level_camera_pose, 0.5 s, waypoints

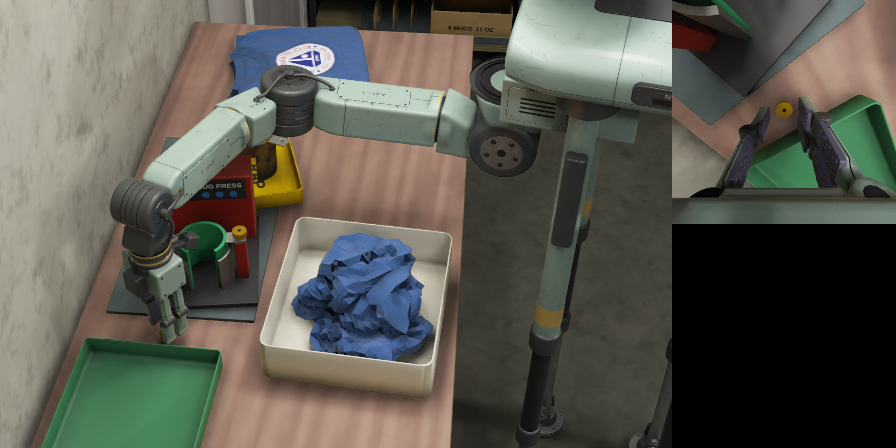R -299 1313 1190, 0 100 0, 74 0 -68, 36. Base. Camera 1354, -1 68 73, 100 2 0
R425828548500600500574500432036 B500500500

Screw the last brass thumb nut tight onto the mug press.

R425833548500600500574500432036
